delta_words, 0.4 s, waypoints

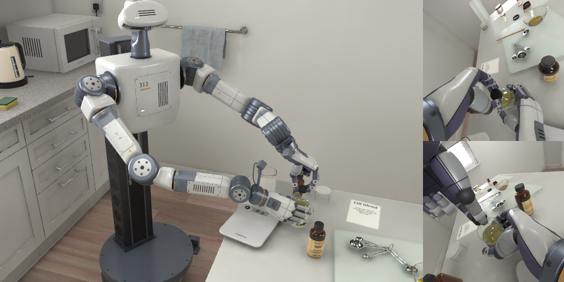R 318 774 1107, 76 42 49, 54 0 -84, 60, tips 15 8 125, 21 84 126, 4 82 125, -12 83 122, -27 81 109. L 314 700 1104, 0 100 0, -100 0 -3, 21, tips 15 -27 124, 23 -63 125, 6 -63 125, -10 -41 58, -21 -40 52. Base. Camera 844, 1 44 90, 100 -2 0

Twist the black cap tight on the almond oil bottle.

R right 1 down 1 ccw 2 close 9t500506500i500493500m500500500r499498500l500493500 L right 1 down 3 away 1 cw 29 close 15t503470489i498514495m499514494r500500499l500498498 B500500500
